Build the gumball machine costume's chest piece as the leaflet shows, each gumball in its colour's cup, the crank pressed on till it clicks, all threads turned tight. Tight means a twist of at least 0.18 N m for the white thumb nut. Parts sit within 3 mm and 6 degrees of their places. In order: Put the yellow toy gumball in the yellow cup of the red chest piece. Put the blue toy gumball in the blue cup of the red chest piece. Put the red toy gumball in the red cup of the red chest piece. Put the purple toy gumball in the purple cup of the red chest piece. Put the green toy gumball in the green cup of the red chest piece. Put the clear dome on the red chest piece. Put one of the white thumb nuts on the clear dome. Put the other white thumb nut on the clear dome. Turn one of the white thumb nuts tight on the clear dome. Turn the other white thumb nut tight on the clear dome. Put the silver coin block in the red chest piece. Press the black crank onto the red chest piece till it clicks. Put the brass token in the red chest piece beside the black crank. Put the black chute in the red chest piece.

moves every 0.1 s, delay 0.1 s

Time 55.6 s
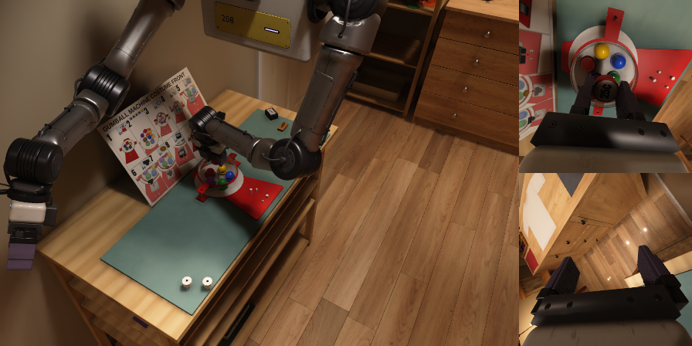C543 R394657360478578441452543576094e410635467 L471721499512597522586500450037e527663436

L501507502
hold
hold
hold
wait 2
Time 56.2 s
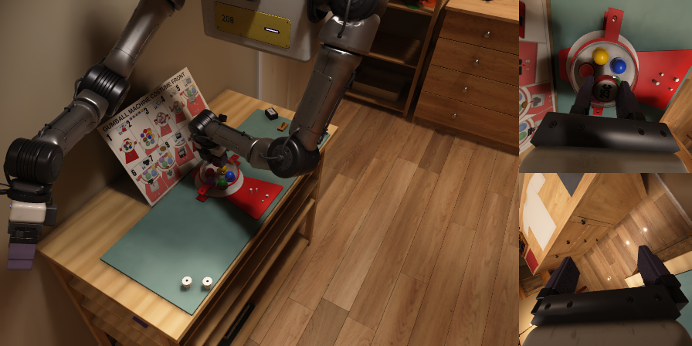C543 R394657360478578441452543576094e410635467 L472723499513597522586500448037e526663437

hold
L499501500
L499502500
L499503500500501501500
L499504500
L500506500
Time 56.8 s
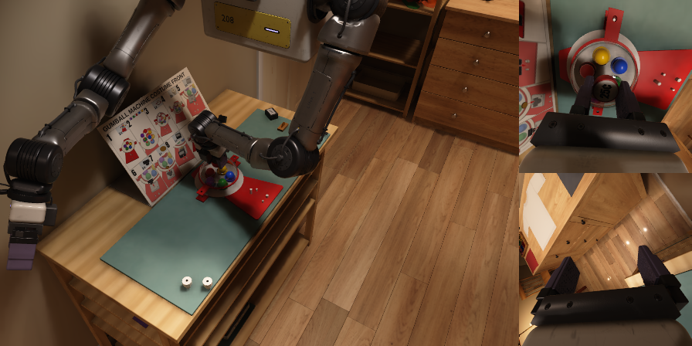C543 R394657360478578441452543576094e410635467 L471725499513597522585501448037e526663438

L500506500
L500506500
L499505500
L500505500
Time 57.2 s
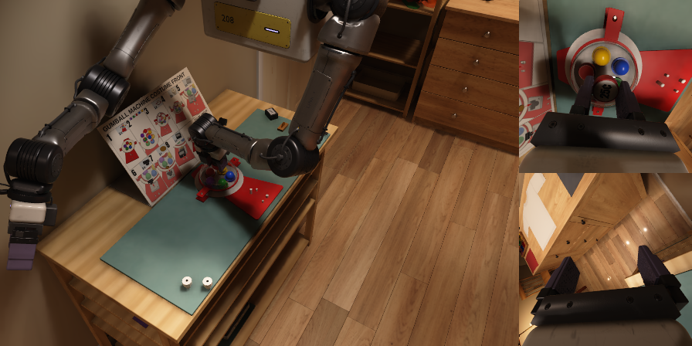C543 R394657360478578441452543576094e410635467 L471727499513597522585501448037e526663438

L500505500
L500505500
L500504501
L500503500
